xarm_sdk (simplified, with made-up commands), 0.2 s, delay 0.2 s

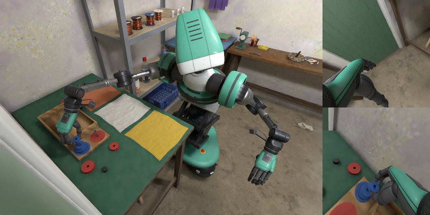R 773 -281 876, 1 0 -100, 97 23 1, 25, tips 15 26 124, 23 68 125, 6 66 125, -10 43 56, -22 42 51. L 311 459 685, 0 0 -100, -100 0 0, 96, tips 15 12 123, 21 -106 124, 4 -106 125, -13 -107 122, -28 -104 102. Base. Camera 895 311 1488, -59 -44 -68, -59 81 -1
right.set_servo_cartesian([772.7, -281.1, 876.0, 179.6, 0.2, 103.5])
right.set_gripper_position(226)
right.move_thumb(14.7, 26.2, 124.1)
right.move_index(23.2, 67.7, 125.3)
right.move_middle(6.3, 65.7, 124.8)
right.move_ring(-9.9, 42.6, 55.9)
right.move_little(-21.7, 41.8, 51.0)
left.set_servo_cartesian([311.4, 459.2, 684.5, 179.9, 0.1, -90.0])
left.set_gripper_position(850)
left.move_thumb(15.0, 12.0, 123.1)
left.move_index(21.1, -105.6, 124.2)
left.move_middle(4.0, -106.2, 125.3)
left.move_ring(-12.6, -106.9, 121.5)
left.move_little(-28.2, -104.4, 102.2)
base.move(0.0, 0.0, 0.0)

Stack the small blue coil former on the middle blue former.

right.set_servo_cartesian([772.5, -280.9, 870.4, 179.6, 0.2, 103.5])
right.set_gripper_position(95)
right.move_thumb(17.0, 47.2, 117.4)
right.move_index(22.2, 56.5, 122.4)
right.move_middle(6.0, 56.0, 121.1)
right.move_ring(-10.1, 42.5, 56.0)
right.move_little(-21.2, 41.3, 51.4)
left.set_servo_cartesian([311.4, 459.2, 684.4, 179.9, 0.1, -90.0])
base.move(0.0, -0.1, 0.0)
